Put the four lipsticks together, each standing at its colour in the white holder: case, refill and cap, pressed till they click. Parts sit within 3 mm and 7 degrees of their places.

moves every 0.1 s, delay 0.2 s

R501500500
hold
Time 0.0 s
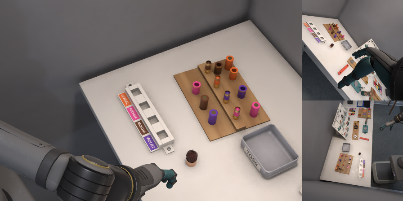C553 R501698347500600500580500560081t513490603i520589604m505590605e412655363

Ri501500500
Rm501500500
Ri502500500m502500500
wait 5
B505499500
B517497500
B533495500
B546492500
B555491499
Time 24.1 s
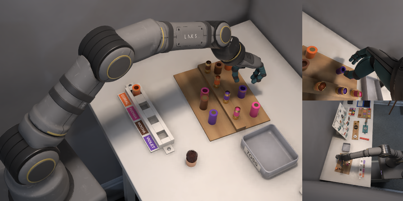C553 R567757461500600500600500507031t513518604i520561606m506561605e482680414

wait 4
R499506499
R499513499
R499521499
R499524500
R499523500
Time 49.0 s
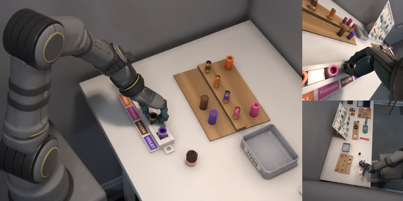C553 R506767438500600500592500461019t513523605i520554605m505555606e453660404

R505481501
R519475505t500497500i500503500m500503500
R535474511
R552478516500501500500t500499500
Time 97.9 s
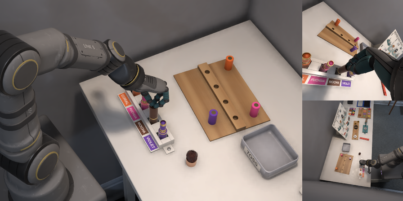C553 R506753438500600500600500504000t512536604i520541605m505544604e445655386

R501513499t502509496i499495498m500497498
hold
Rt501509497
hold
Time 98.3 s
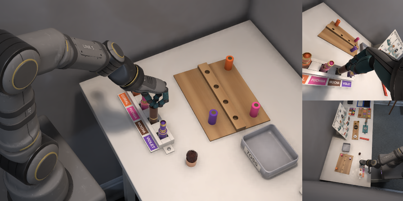C553 R506753438500600501600500504000t512536604i520541605m505543604e445655387

hold
hold
R501506499
R501498499
R504491499499501500500t501502499i500502500m500502501
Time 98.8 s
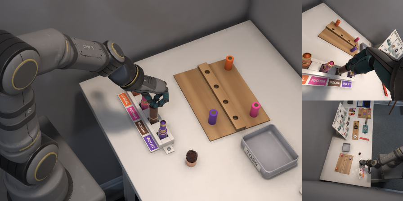C553 R506753439500600501600500504000t512537604i520541605m505543604e445655387

R510485499499503500500t500490500i500512501m500511501
R525484500500507500500t500482501i500516500m500516501
R542488501500512500500t500482501i500517500m500515501
R557497503500514500500
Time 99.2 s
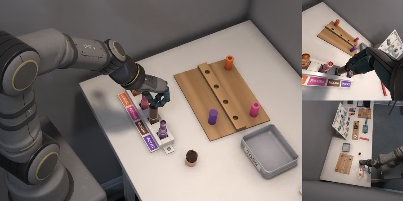C553 R507751438500600500600500502001t513534603i520546605m505549604e445655386

R566504503500515500500
R569508502
R567511502
R560513501t500499500
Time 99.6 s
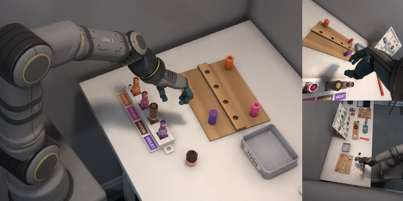C553 R523750439499600500599501488029t512519604i520560605m505561605e454658395

R551515501500501499500
R537516500
R524515500
R513511500
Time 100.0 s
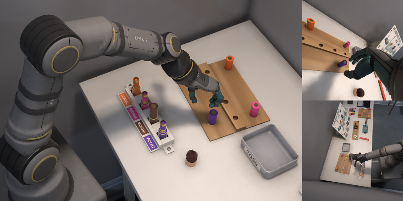C553 R541753440499600500599501485030t512518604i520561605m505561605e464663403

hold
hold
hold
hold
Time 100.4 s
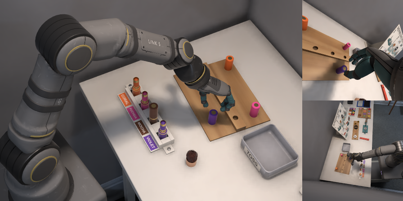C553 R545757440500600500599500485031t512518604i520561605m505561605e466664405

R500506500
R500512500
R500519500
R501522500
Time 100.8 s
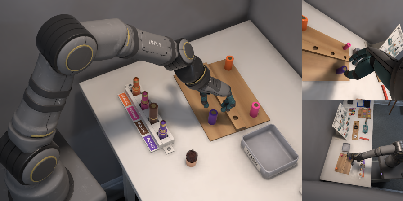C553 R545758440500600500599500484031t512518604i520561605m505561605e467665405

R500521500e509507507
R500517500t500503500i500498500m500497500e508506506
R500513500t500505500i500495500m500495500
Rm500495500
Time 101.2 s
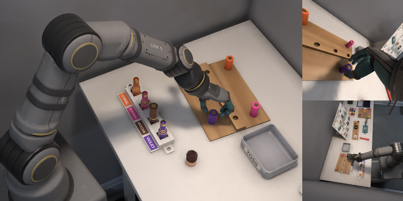C553 R545764440500600500599500485030t512518604i520560605m505561605e469667408

R501505499t500504500i500495500m500495500
Rt500504500i500495500m500495500
Ri500495500m500495500
Rt500499500i500495500m500500499
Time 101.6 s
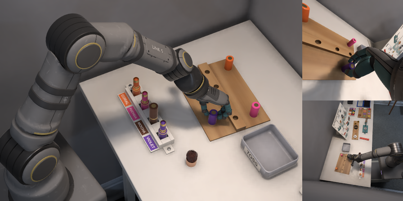C553 R545766440500600500599500485019t513523604i520555605m505555605e470668409

R500500500i499495500m500501500
R500499500t500504499i499499500m500497499
R499492500t501510498i499499499m500495499
R497482499t501509498
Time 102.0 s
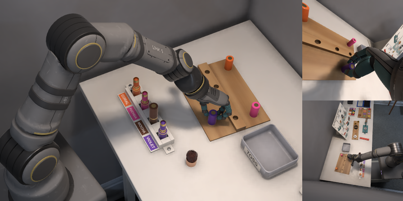C553 R545766440500600500599500485018t512522605i520551606m506554605e470668409

R486470494t501507499m500497499
R474462489t500507498i500497499m500496498
R459460483t500508498m499495498
R448462479500501500500t500509498
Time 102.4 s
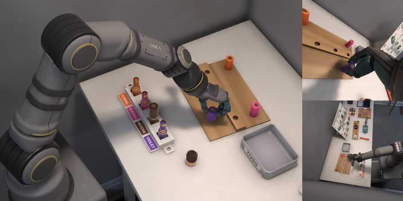C553 R542760439500600500599500485017t513524604i520552605m506554606e466664404

R441466476500503500500t500510498i499496499m499494498
R438471475500506501500
R441478476500507501500t501511497i499495499m500493498
R449486479500507501500
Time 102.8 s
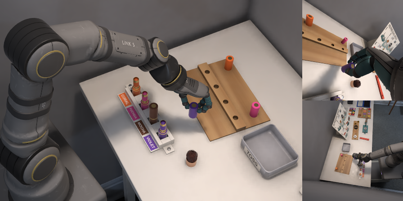C553 R526749432501600501598499483016t513524605i520552605m505553605e451656392

R463497485
R477505490
R488508495
hold
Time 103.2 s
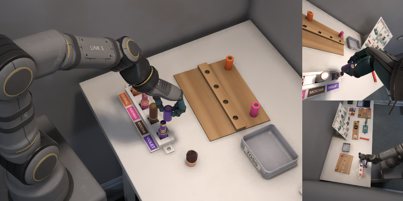C553 R513746427501600501597499477015t513525604i520551605m505553606e443655382

hold
hold
Rt500510497
hold
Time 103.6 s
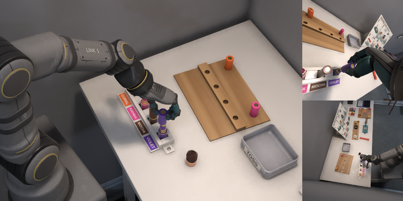C553 R512747427500600500597500477015t513525604i520551605m505553606e442655382

hold
R502501500
R503502501
R503503501
R502504500
R502505500
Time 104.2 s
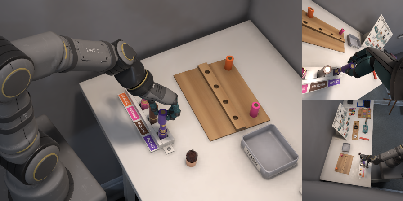C553 R512748427500600500597500477015t513524604i520551605m505553606e443655383

R501506500
R501510500
R500514500
R500518500
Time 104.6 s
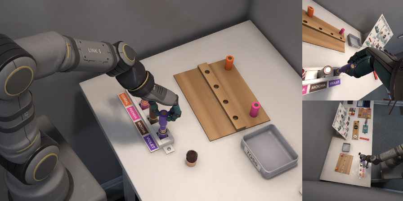C553 R512749427500600500597500476015t513524604i520551605m505553606e444655384

R500519500
R501517500
R501514501
R501509500
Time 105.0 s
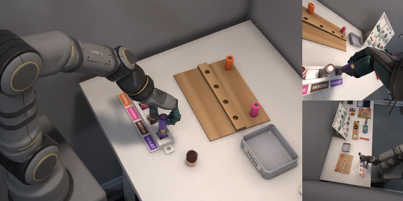C553 R512755427500600500597500477015t513524604i520551605m505553606e446655387

hold
R500502500
Rt499510497m500493497
hold
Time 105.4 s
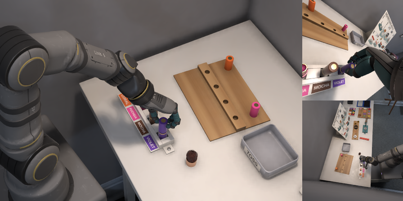C553 R512757427500600500597500476015t513524604i520551605m505553606e448656389

hold
R501499500t500505499i500498499m500497499
Rt501500500i500501500m500500501
Rt501499500m500501500
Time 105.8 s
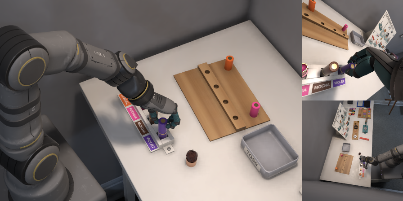C553 R512757427500600500597500477016t512524604i520551605m505553606e448656389

R501498500t501499500i500502500m500502500
R501495500t500498500i500503500m500502499
R501491500t500498500i500503500m500503500
R500486500t500495500i500507500m500506500
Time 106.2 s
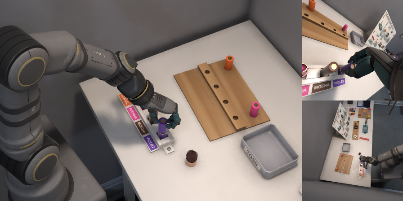C553 R512757427500600500597500477019t512522605i520553605m505555606e448656389

R500482500t500504500i500497500m500496500
R500483499t500507500i500495500m500494499
R501485499t500507500i500494500m500494499
R501490499t500506500i499494500m500494500
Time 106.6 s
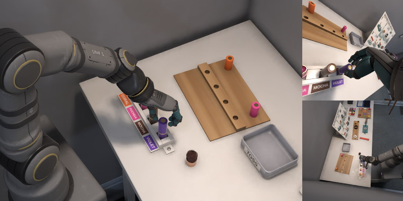C553 R512753427500600500597500476023t512521605i521555606m505557606e445655386

R501493499t500505500i500494500m500495500
Rt500505500i500494500m500495500
R500500499t500505500i500494500m500494500
R501502499t500505500i500495500m500495500
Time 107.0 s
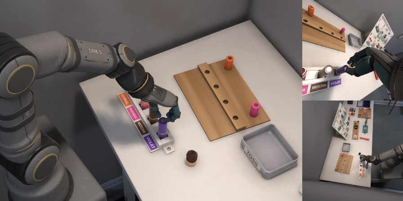C553 R512750427500600501597500476007t512529605i520548606m505549605e444655384

R501504499t500505500m500495500
R501504500t500502499i499497499m500499499
R500505500t501506498i499496498m500497498
R500506500t501510497i498495498m500495498
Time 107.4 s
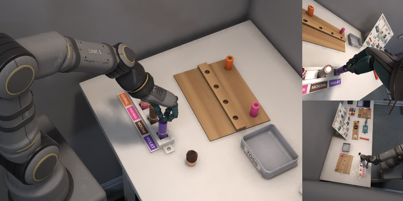C553 R512750426500600500597500477000t513534605i521543606m505543606e444655384

R500508500t501511496i498495498m500494498
R501510500t501503499i499498500m500498500
R501511500
R501511500
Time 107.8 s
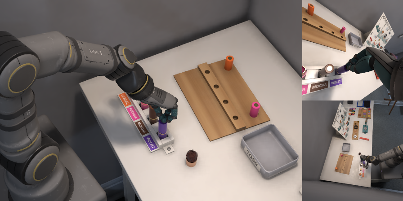C553 R512752426500600500597500477000t513536604i519542605m506542605e445655386

R501512499t501507498i499496499m499497499
R501513499499501501500t501511496i499495498m499496498
R501513499
hold
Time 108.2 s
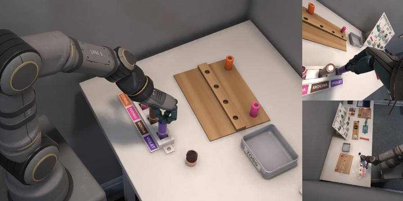C553 R512753427501600501597500477000t512535604i519541605m505541605e446655386

hold
Rt502509497
hold
hold
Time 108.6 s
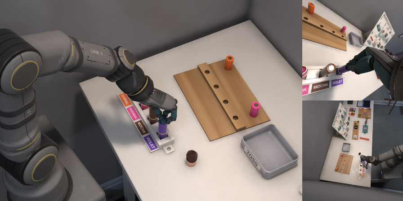C553 R512753427500600501597500476000t512537603i520540605m505541604e446655387

R501506498
R502498498499500500500m500497498
R505491499t502502499i500503500m500502500
R510485501t501490501i502514502m501512501
R525483507t501483501i501519502m501518501
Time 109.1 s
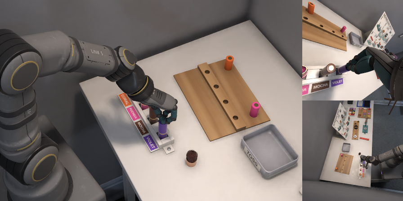C553 R512753427500600500597500476000t512536604i520540605m505541604e446655386

R542486513t501483501i501519501m501517501
R557494518t500488500i500515499
R567500521i499507498
R571504522
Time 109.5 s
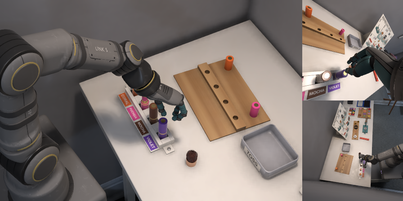C553 R519749429500600500597500476024t513521605i521556607m506558605e449656390

R574506522i500500499
R575506522501498499500
R574507522
R572508522501497499500
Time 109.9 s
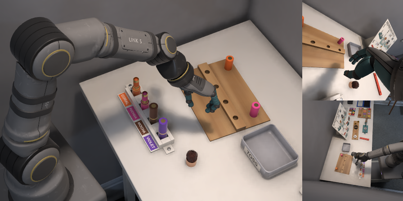C553 R543750436499600499597500476031t513518604i520561605m506561606e463661401

R569509521500496499500
R562511519
R552512516501497500500
R538514511
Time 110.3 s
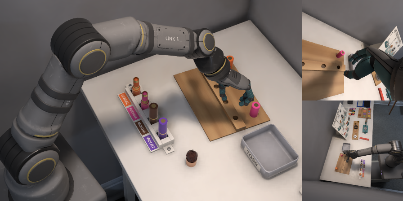C553 R561752442500600499598500479031t513518604i520561605m506561606e477672408

R525514507
R513511504
hold
R502503500500500499500
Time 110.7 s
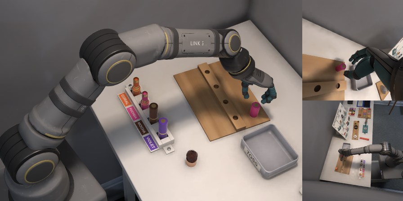C553 R573756445499600500598501481031t513518604i520561605m506561606e485680410

R501500500
hold
hold
R501509500
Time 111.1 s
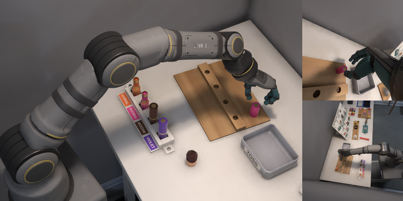C553 R574757446500600500598500481031t513518604i520561605m506561606e485681410

R500519500
R500526500
R500526500t500502500i500498500m500496499
R500520499t500505500i500496500m500494499
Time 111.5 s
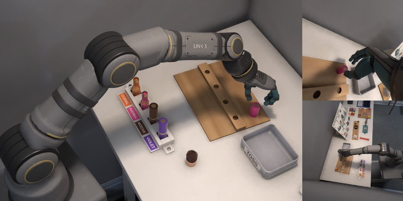C553 R574760446500600500598500481031t513518604i520561605m506561606e486682411

R500513499i500496500m500495500
Rt500504500i500495500m500495500
Rt500504500i500495500m500496500
Ri500495500m500495500
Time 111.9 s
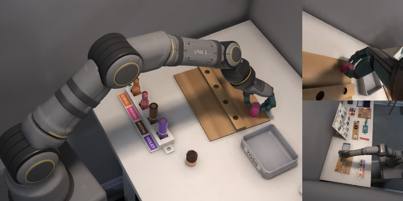C553 R574766446500600500598500481023t513522604i520557605m506556605e487684413

Rt500499500i500495500m499500500
Ri500495500
R500499500t500504499i499499500m500498499
R500491500t501510498i499499499m500496499
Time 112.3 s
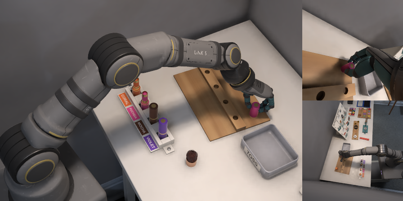C553 R574766446500600500598500481019t513522605i521552605m505554605e487684413

R497481500t501509498i499500499
R487468500t500506499m500497499
R473460501t500506499i500497499
R456460502m500496498
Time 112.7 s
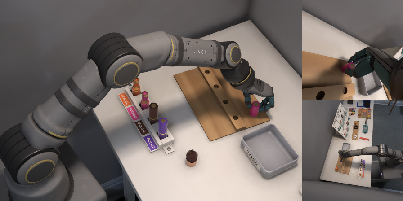C553 R573763446500600500598500481017t513524604i520553605m505553605e485682412

R442466503t500507498
R430475503t500508498i499496499m500495498
R424481503t501510497
R421485503i499495499m500494498
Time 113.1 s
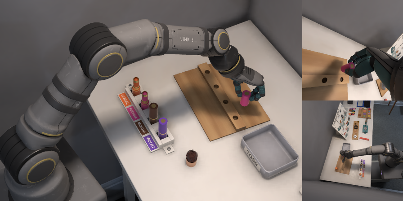C553 R561752447501600500598500481017t513524604i520553605m505553605e474670409

R420487503
R419488503
R419488503
R421489503
